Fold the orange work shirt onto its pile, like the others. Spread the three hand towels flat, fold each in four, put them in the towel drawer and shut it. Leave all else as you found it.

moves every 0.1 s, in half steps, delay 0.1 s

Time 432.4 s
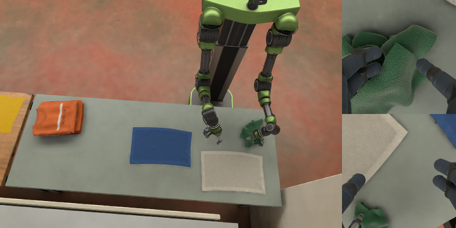C566 R578894377498599486429509569089t500446645i512552647m488552646e566876476 L664937388500600500401500485045t500531645i512470647m488470647e677880477

L509508500
L504508500t500497501i500505500m500504500
L499504502t500496501m500505500
L496500503t500496500i500505500m500505500
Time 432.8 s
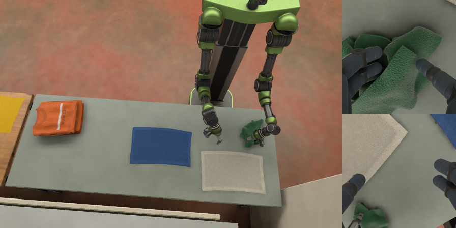C566 R579894377498599486429509569089t500446645i512552647m488552646e566876476 L665939388500600500401500485040t500530646i512473647m488472647e677880477

Lt500495499i500504499
L496498503t500485495i500512497m500511497
Lt500476491i500519494m500518494
Lt500475490i500520493m500520493
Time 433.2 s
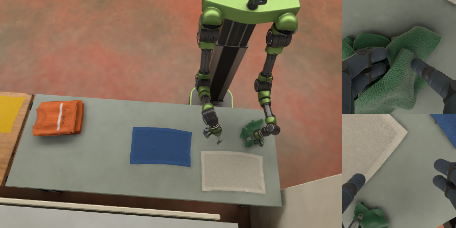C566 R578894377498599486429509569089t500446645i512552647m488552646e566876476 L664939388500600500401500485017t500516642i512483644m488482644e677880477

L499494502t500482493i500516495m500516495
Lt500487495i500512496m500514496
Li500511497
Lt500486494i500512496m500514495
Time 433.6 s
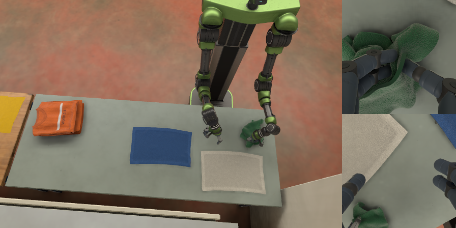C566 R578894377498599486429509569089t500446645i512552647m488552646e566876476 L664938388500600500401500485004t500509641i512491643m488487644e677880477

Lm500515495
Lt500485493i500513495
hold
Lt500484493m500516494
hold
L500490504498502499500t500483492i500513494
L499480506496502500500i500514494m500517493
L499464511493500501500
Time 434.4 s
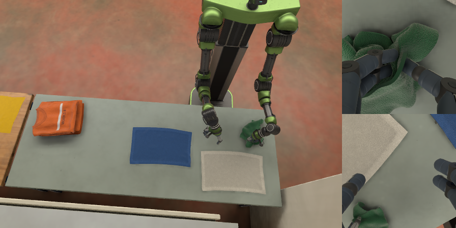C566 R578894377498599486429509569089t500446645i512552647m488552646e566876476 L664937388500600499401500486003t500509642i512491644m488488645e677881478

L497450514488500500500
L497438519486500501500
L496434520483500502500t500482491
L496432520483500502500
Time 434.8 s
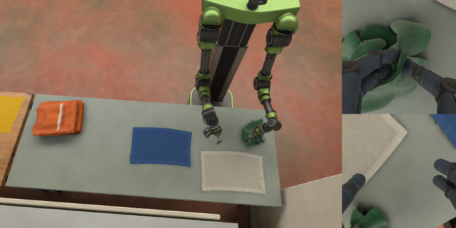C566 R578894377498599486429509569089t500446645i512552647m488552646e566876476 L664927390499600491401498486003t500510642i512491644m488488645e677883484

L497432519483500502500
L496434516484500500500i500515494
L496434516484500500500
L496440516486500501500
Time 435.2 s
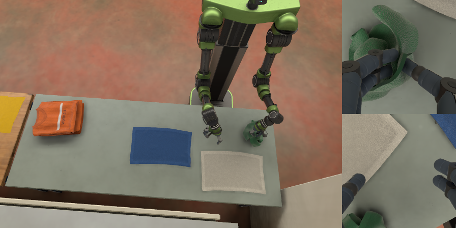C566 R578894377498599486429509569089t500446645i512552647m488552646e566876476 L663915393498598480401496487003t500510642i512492645m488488645e676884490

L497450514487500502500i500515493m500517493
L498466512
L499482506496500500500
hold
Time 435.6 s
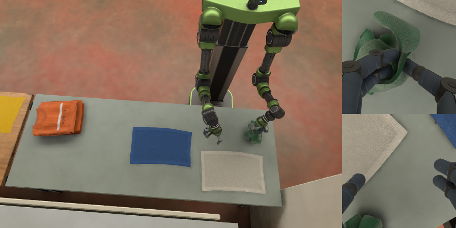C566 R578894378498599486429509569089t500446645i512552647m488552646e566876476 L663908395498597474401494487003t500510642i512492645m488488645e676885492

hold
hold
hold
L501510498504498500500
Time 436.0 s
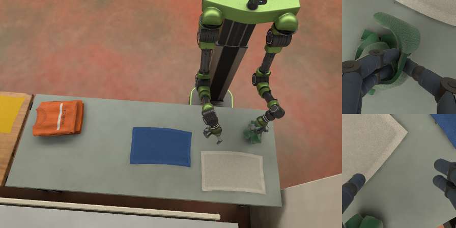C566 R578894377498599486429509569089t500446645i512552647m488552646e566876476 L663908395498597474401494487003t500510642i512492645m488488645e676885493

L503526495507498499500
L504548489512500500500
L503562486516500500500
L502572483519500499500
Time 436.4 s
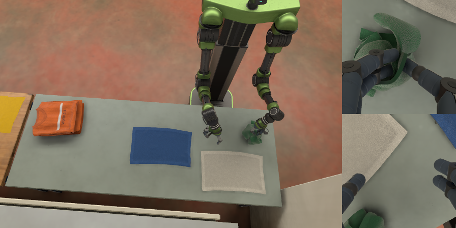C566 R578894377498599486429509569089t500446645i512552647m488552646e566876476 L663916393498598481401496486003t500510642i512492645m488488645e676884489

L503574481522500498500
L505576482522500498500m500518492
L504572484520500497500
L503562486517500498500
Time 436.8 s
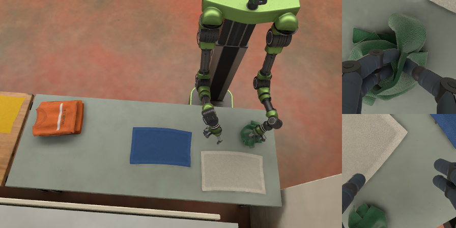C566 R578894377498599486429509569089t500446645i512552647m488552646e566876476 L664930389499600494401499486003t500510642i512492645m488488645e677882481

L503546490512500500500
L500526496507500499500
L500510500
hold
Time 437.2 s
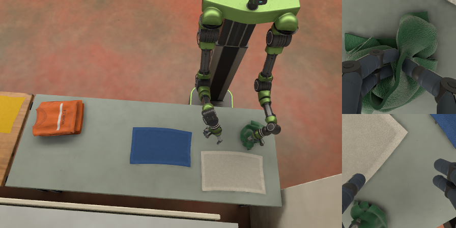C566 R579894377498599486429509569089t500446645i512552647m488552646e566876476 L664936388500600500401500486003t500510642i512492645m488488645e677880477

hold
Lm500517492
Lt500489495i500507496m500510495
Lt500504501i500494500m500497499
Lt500515503i500485502m500488501
Lt500518503i500484501m500487501
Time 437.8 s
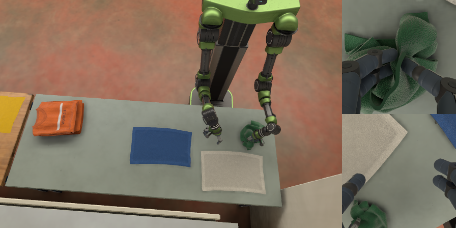C566 R578894377498599486429509569089t500446645i512552647m488552646e566876476 L664936388500600500401500486011t500513643i512487645m488484645e677880477

Lt500517503i500486501m500488501
Lt500507501i500494500m500494500
Lt500501500m500499500
hold
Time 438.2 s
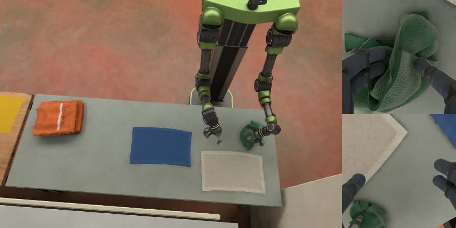C566 R578894377498599486429509569089t500446645i512552647m488552646e566876476 L664936388500600500401500486035t500526645i512474646m488475646e677880477

hold
Lt500499500
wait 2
L502484501
L504470500
L504472500
L504484502
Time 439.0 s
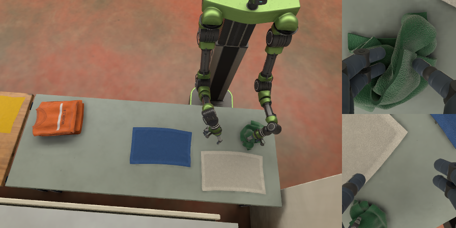C566 R578894377498599486429509569089t500446645i512552647m488552646e566876476 L665933388500600500401500486034t500526645i512474646m488475646e677880477

hold
hold
Lt500496500i500503500m500503500
Li500504500m500504500
Lt500495500m500504500
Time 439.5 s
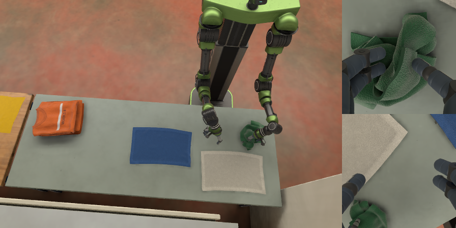C566 R578894377498599486429509569089t500446645i512552647m488552646e566876476 L665932388500600500401500486030t500524645i512476646m488477646e677880477

Lt500496500i500504500m500504500
Lt500497500i500504500m500504500
Lt500499500i500500501m500500501
Lt500494498i500504499m500504499
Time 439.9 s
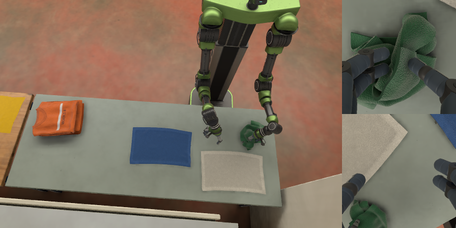C566 R578894377498599486429509569089t500446645i512552647m488552646e566876476 L665932388500600500401500486023t500520645i512480646m488481646e677880477

Lt500499500i500502500m500501500
Lt500496499i500504499m500504499
Lt500492497i500507498m500507498
Lt500486494i500511496m500512496
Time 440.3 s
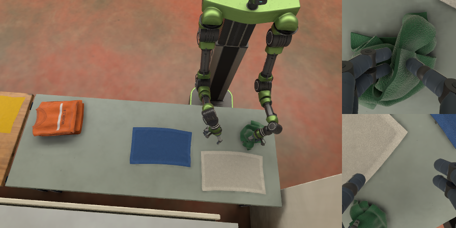C566 R578894377498599486429509569089t500446645i512552647m488552646e566876476 L665932388500600500401500486015t500516644i512483646m488484646e677880477

Lt500480490i500516494m500517493
Lt500482491i500515494m500516493
Lm500515494
Lt500485493i500511496
hold
Li500512496
Lt500484492i500512495m500515494
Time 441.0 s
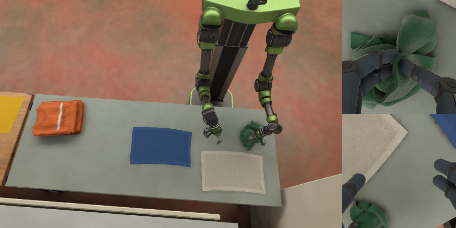C566 R578894377498599486429509569089t500446645i512552647m488552646e566876476 L665932388500600500401500486000t500507641i512492644m488489645e677880477

hold
Li500512494m500516493
L499496502t500483491i500513494
L497486505496500500500
L497472510492500502500
L496452516486500501500
L494436519483500502500
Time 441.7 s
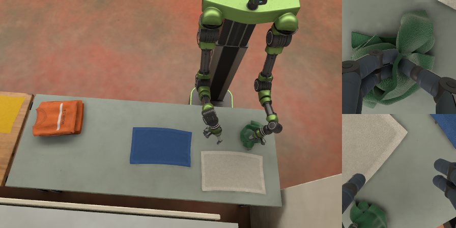C566 R578894377498599486429509569089t500446645i512552647m488552646e566876476 L665929388499600497401499486000t500507641i512492644m488490645e677881480

L494428524481500501500
L492426523478500502500
L493426521478500502500
L493430521480500503500
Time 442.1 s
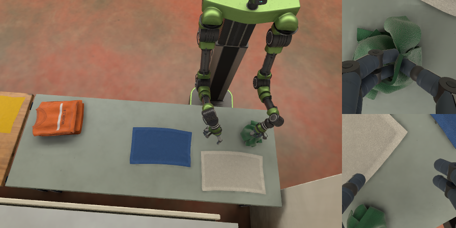C566 R578894378498599486429509569089t500446645i512552647m488552646e566876476 L664917392499599485401496486000t500507641i512492644m488490645e677884488

L494440519484500500500
L496454516488500500500
L499472511493500501500
hold
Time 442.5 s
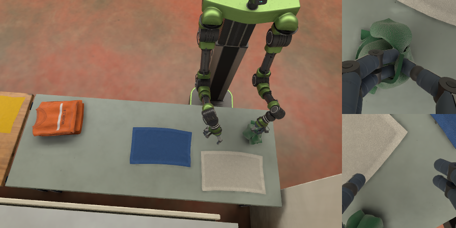C566 R578894377498599486429509569089t500446645i512552647m488552646e566876476 L663907395498597475401495487000t500507641i512492644m488490645e676885492

hold
hold
L499498502
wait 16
R491500509503504495500 L495480502496500500500
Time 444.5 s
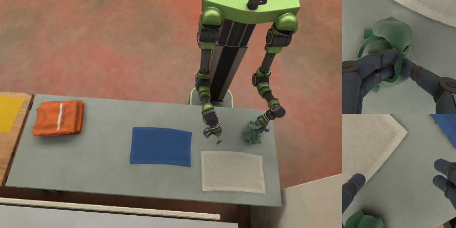C566 R578894377498599486429509569089t500446645i512552647m488552646e566876476 L663906395498597474401494487000t500507641i512492644m488490645e676885492

R482504515504508489500 L487460500491502500500
R469508527506516481500 L478432499484502500500
R460510535510520474500 L470414500478504499500
R455512541512522470500 L466402500475504500500m500516493
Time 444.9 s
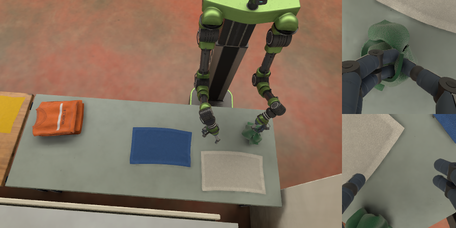C566 R574895381508599489436513575089t500446645i512552647m488552646e563877479 L660896394497594466401493489000t500507641i512492644m488490645e676885492

R453512540512524470500 L466398500475504500500
R453514540512524470500 L467396498475504500500
R454512539512524470500 L468398496475504500500
R455512541512524470500 L467398498475504500500
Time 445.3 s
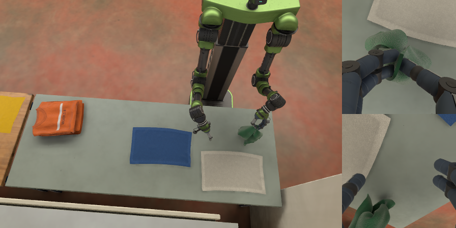C566 R566898388525597494451518585089t500446645i512552647m488552646e558880485 L654878393497588452401492492000t500507642i512492644m488490645e675884489

R455512541512524470500 L467398498475504500500
R455514541512524470500 L469398499475504500500
R456512540512522470500 L469400499475504500500
R463512534509518475500 L473416499478504502500
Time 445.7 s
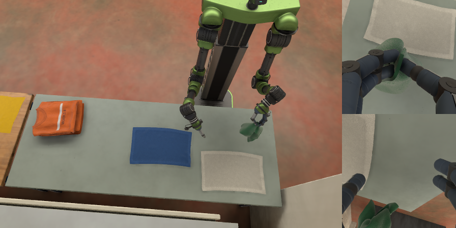C566 R559900395542591496467520593089t500446645i512552647m488552646e555882491 L648859392496579439400491496000t500507642i512492644m488490645e673882483

R471508528506514481500 L479436500484504500500
R484504516504508489500 L488462500490502501500
hold
hold
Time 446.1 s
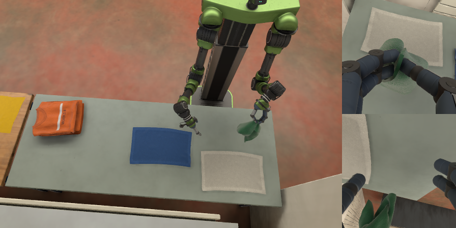C566 R555901399550586496475519595089t500446645i512552647m488552646e554883494 L645851392494574433400490498000t500507642i512492644m488490645e671881479

hold
Lm500516493
hold
hold
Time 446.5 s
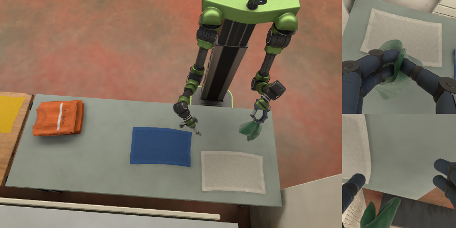C566 R555901399550586496475519595089t500446645i512552647m488552646e554882494 L645851391494574433401490498000t500507642i512492644m488490645e671881479

hold
hold
hold
hold
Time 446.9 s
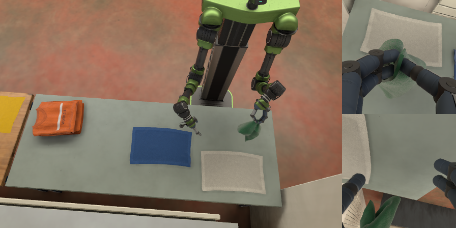C566 R555901399550586496475519595089t500446645i512552647m488552646e554882494 L645851391494574433401490498000t500507642i512492644m488490645e671881479

hold
hold
hold
hold
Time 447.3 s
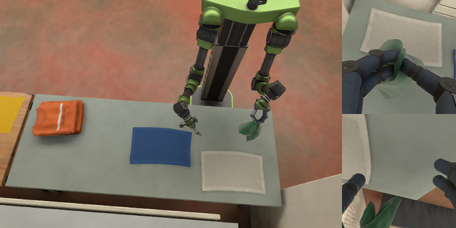C566 R555901399550586496475519595089t500446645i512552647m488552646e554882494 L645851391494574433401490498000t500507642i512492644m488490645e671881479

hold
hold
hold
hold
